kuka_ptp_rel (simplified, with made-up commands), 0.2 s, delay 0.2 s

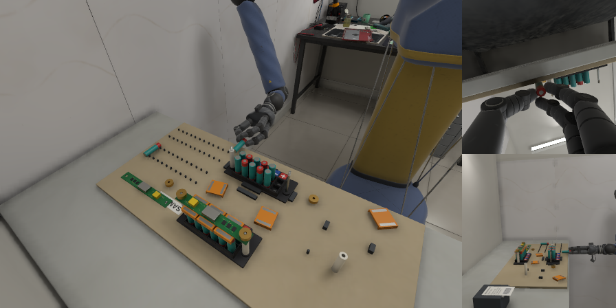R joints 45 78 -123 112 84 -15 -13, 586 -586 30, 100 -5 0, 5 95 31, 2, tips 0 -14 176, 15 18 179, -15 4 175. Torso joints 712. Base. Camera 1147 -312 529, -64 -37 -67, -46 88 -5

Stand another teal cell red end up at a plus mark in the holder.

PTP_REL {A1 1.60, A2 2.76, A3 0.92, A4 3.20, A5 -4.26, A6 -0.76, A7 -0.98}
GRIP(0.0)
